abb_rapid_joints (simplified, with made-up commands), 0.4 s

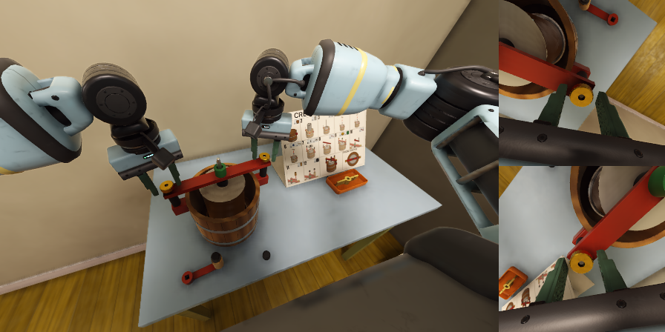R joints 129 36 -90 98 -82 95 -90, 519 -169 243, 0 -1 -100, 47 88 -1, 42. L joints 129 26 -90 99 100 -93 91, 491 88 244, 0 0 -100, -30 95 0, 41. Torso joints 384. Base. Head -18 45. Camera 200 -25 549, 67 -21 -71, -30 -95 0
T_ROB_R: MoveAbsJ [128.6,36.1,-90.4,98.3,-81.7,94.6,-89.8], v10, fine, tool0;
T_ROB_R: g_MoveTo 41.8;
T_ROB_L: MoveAbsJ [128.8,26.3,-89.7,99.4,99.6,-93.5,91.1], v10, fine, tool0;
T_ROB_L: g_MoveTo 41.5;
Set_torso [383.7];
Set_base [0.0,0.0,0.0];
Set_head [-17.5,45.0];

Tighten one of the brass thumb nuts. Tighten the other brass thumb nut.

T_ROB_R: MoveAbsJ [126.5,36.4,-87.3,98.4,-83.1,96.3,-141.1], v40, fine, tool0;
T_ROB_L: MoveAbsJ [131.4,26.2,-92.8,99.2,101.7,-91.2,142.0], v40, fine, tool0;
Set_torso [382.7];
Set_base [0.1,0.1,0.0];
